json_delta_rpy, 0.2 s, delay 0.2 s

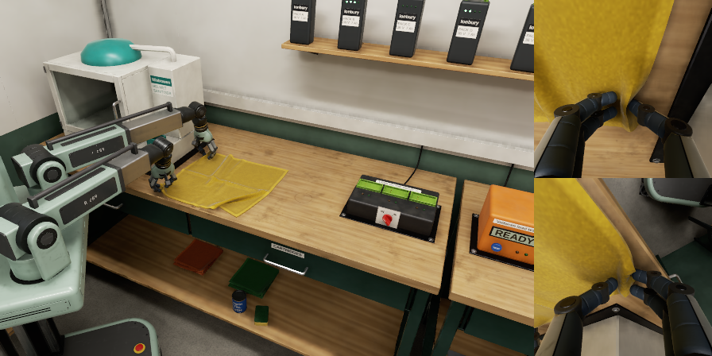R 422 282 922, -7 38 -92, -99 -17 1, 17, tips 0 -15 145, 12 20 147, -12 17 147. L 648 489 919, 13 13 -98, -71 70 0, 14, tips 0 16 145, 12 -16 146, -12 -15 147. Camera 383 -1127 1821, 28 80 -54, 95 -32 0

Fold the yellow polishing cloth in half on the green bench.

{"right": {"position": {"x": 3.0, "y": 0.4, "z": 0.1}, "grip": 0.02, "thumb": {"thumb_x": 0.0, "thumb_y": 3.0, "thumb_z": 0.0}, "index": {"index_x": 0.0, "index_y": -1.7, "index_z": 0.0}, "middle": {"middle_x": 0.0, "middle_y": -2.9, "middle_z": 0.0}}, "left": {"position": {"x": 1.9, "y": -2.1, "z": 0.8}, "grip": 0.01, "thumb": {"thumb_x": 0.0, "thumb_y": -4.0, "thumb_z": 0.0}, "index": {"index_x": 0.0, "index_y": 2.8, "index_z": -0.2}, "middle": {"middle_x": 0.0, "middle_y": 2.9, "middle_z": 0.0}}}
